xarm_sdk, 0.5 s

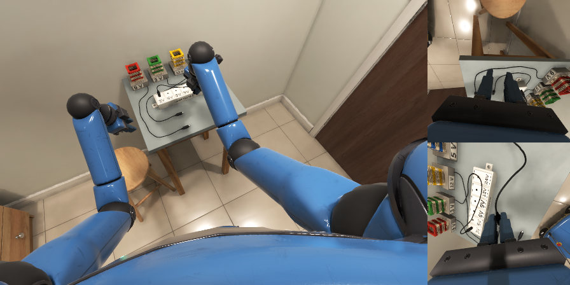R 686 -57 930, 36 8 -93, -70 -63 -33, 11. L 589 219 887, 34 -22 -91, 92 27 28, 26. Camera 96 -13 1501, 50 -10 -86, -19 -98 0
right.set_servo_cartesian([686.4, -57.4, 930.1, -160.6, -9.9, -51.4])
right.set_gripper_position(104)
left.set_servo_cartesian([589.2, 218.5, 887.3, 162.9, 17.0, 101.0])
left.set_gripper_position(239)

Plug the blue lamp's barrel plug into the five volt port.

right.set_servo_cartesian([729.5, 3.3, 941.6, -157.3, -38.5, -34.4])
right.set_gripper_position(1)
left.set_servo_cartesian([589.2, 218.4, 887.4, 162.9, 17.0, 101.0])
